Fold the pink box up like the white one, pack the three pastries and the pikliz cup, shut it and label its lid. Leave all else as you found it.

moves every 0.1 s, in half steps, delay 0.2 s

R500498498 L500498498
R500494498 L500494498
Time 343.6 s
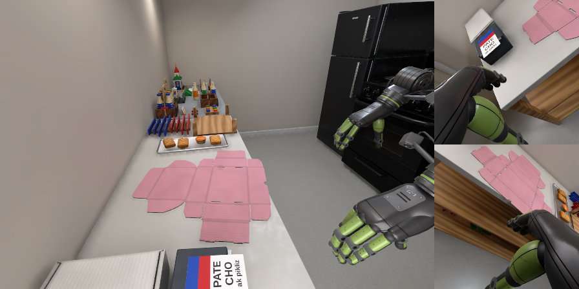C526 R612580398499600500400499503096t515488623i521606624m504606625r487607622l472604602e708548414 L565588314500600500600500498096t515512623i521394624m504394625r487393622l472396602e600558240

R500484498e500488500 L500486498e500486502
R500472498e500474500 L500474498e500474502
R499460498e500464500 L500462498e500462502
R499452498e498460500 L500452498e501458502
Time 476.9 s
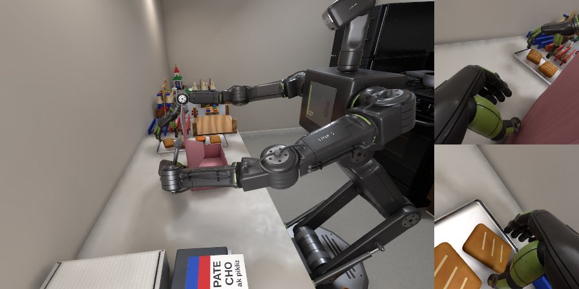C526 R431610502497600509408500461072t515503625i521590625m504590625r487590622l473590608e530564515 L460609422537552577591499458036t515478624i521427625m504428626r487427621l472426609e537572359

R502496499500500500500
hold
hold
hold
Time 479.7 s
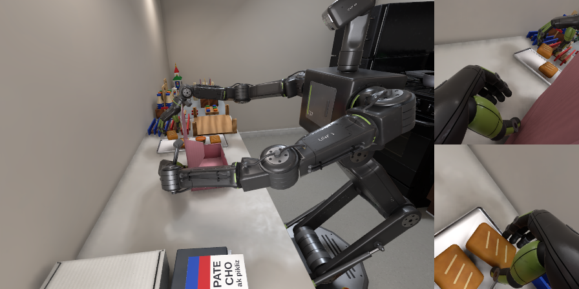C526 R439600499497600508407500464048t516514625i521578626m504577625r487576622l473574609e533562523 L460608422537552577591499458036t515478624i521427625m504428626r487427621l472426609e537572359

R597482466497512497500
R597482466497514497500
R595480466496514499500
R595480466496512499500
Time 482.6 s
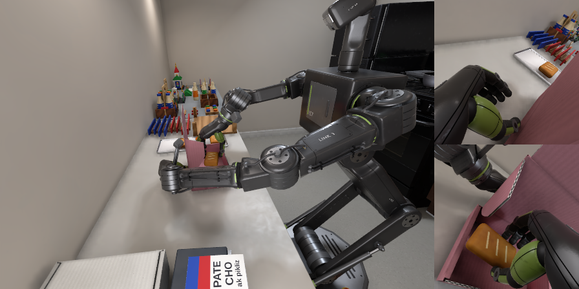C526 R491592419500600501400500503046t516514624i521576625m504575625r487574621l473573609e524563491 L460608422537552577591499458036t515478624i521427625m504428626r487427621l472426609e537572359

hold
R502498500
hold
R501498502500498500500 L503498503
R498500508500490502500 L499498512504494499500
R495502513499480506500 L495498521507490498500
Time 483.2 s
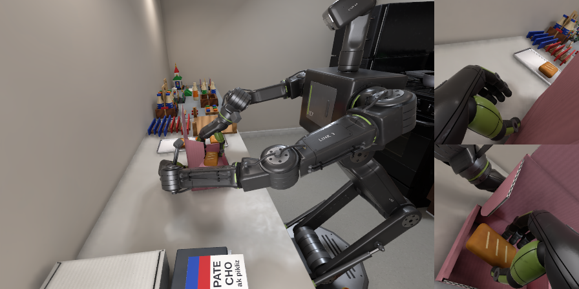C526 R491593419500600501400500502046t516514624i521576625m504575625r487574621l473573609e524563492 L460608422537552577591499458036t515478624i521427625m504428626r487427621l472426609e537572359

R494504515499476506500 L496498517
R494504515499478506500
R495504511499484504500 L504496501
R497508505499490504500
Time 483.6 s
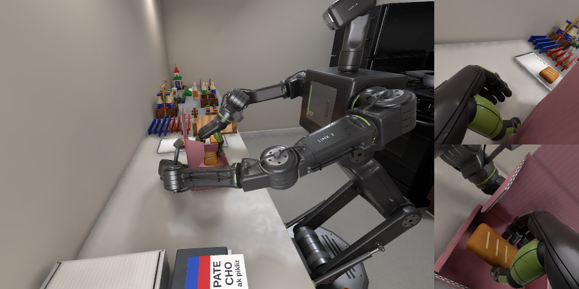C526 R489594422497600500401497488046t516514624i521576625m504575625r487574621l473573609e525564497 L458609425534549581592500462036t515478624i521427625m504428626r487427621l472426609e537573360

R494526501498494510500
R488546499496496516500
R488556499497498514500
R492554498497500512500
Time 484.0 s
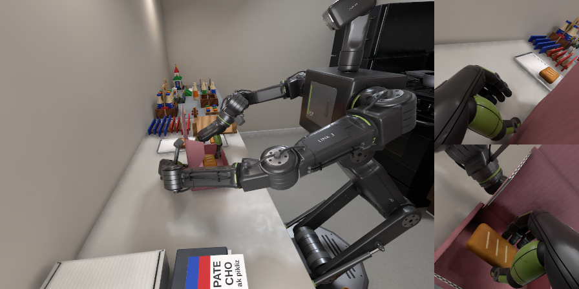C526 R487598423491600499402491481046t516514624i521576625m504575625r487574621l473573609e526566502 L459608425534549581592500462036t515478624i521427625m504428626r487427621l472426609e537573360

R498548500498500508500e509522504
R502536499499500504500
R502520500
hold
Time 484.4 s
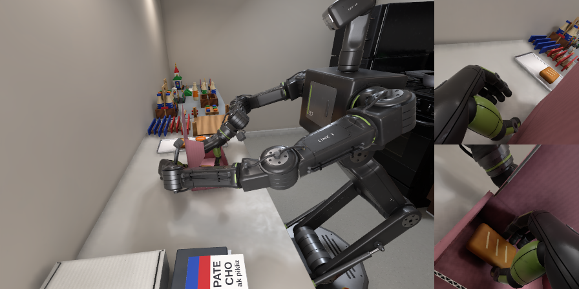C526 R485610422484599497403483481046t516514624i521576625m504575625r487574621l473573609e529573504 L458608425534549581592500462036t515478624i521427625m504428626r487427621l472426609e537573360

hold
hold
hold
hold
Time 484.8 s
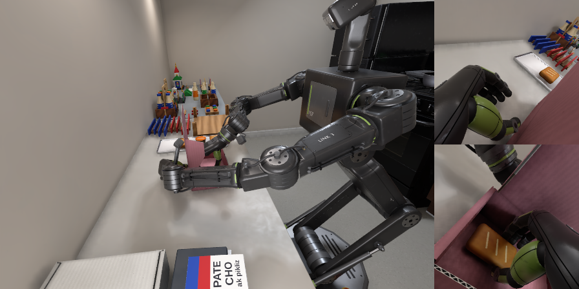C526 R485612422484599497403483481046t516514624i521576625m504575625r487574621l473573609e529575504 L459609425534549581592500462036t515478624i521427625m504428626r487427621l472426609e537573360

L503496503
hold
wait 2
Rt500503500i500499500
Rt501500500i500499500m500499500
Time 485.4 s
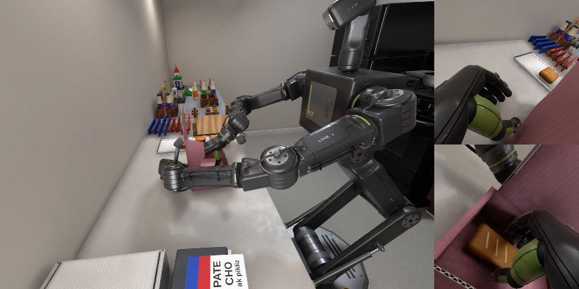C526 R485612422484599497403483481046t516514624i521576625m504575625r487574621l473573609e529574504 L459608425534549581592500462036t515478624i521427625m504428626r487427621l472426609e537573360

Rt500498500i500502500m500502500r500502500l500502500
Rt500496500i500504500m500505500r500505500l500505500
Rt499492500i500509500m500510500r500511500l500514500
Rt499495500l500511500
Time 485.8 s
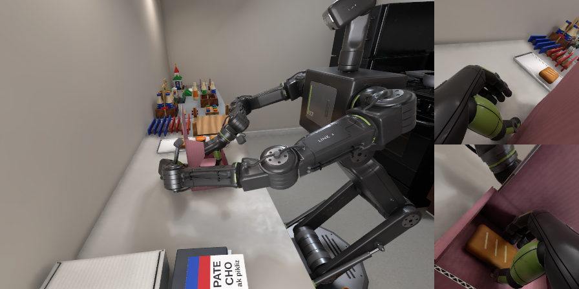C526 R485612422484599497403483481049t516513624i521577625m504577625r487575621l473574609e529574504 L459608425534549581592500462036t515478624i521427625m504428626r487427621l472426609e537573360

Rr500506500
Rl500503500
R503498495499502506500t500501500
R505500487499504514500
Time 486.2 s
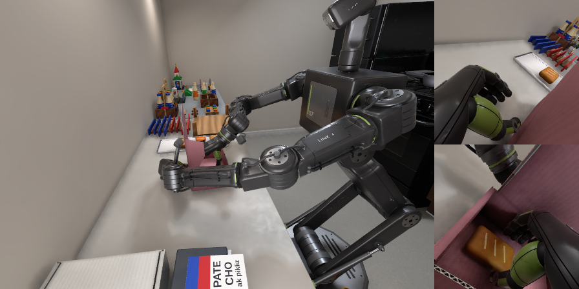C526 R485612422484599497403483481063t515507624i521585625m504585625r487586621l473586610e529574504 L459608425534549581592500462036t515478624i521427625m504428626r487427621l472426609e537573360

R505502481498506518500
R505500479498508518500l500501499
R505496481498506516500l500502499
R503496486497504514500l500501500
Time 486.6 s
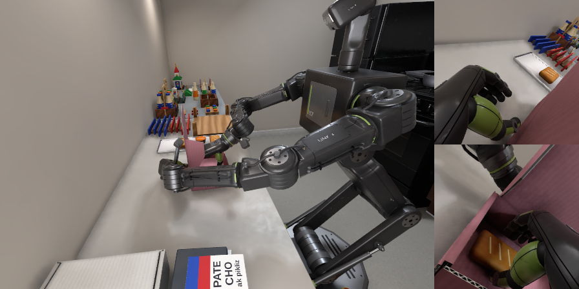C526 R485612419474596496405474485063t515508624i521586625m504586625r487586621l473588610e530576502 L459608425534549581592500462036t515478624i521427625m504428626r487427621l472426609e537573360

R501496494497504512500
R500496498499502514500
R499494498498500518500
R496492499496500524500
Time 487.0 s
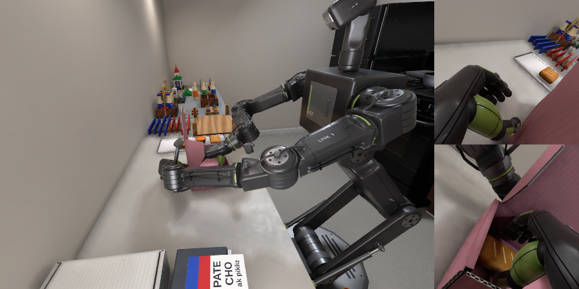C526 R484611417464593496408464488063t515508624i521586625m504586625r487586621l473589609e530579498 L459608425534549581592500462036t515478624i521427625m504428626r487427621l472426609e537573360

R494492501495500528500l500501500e503504505
R494494499498498526500
R492494498498498524500
R492494498497500522500l499501499
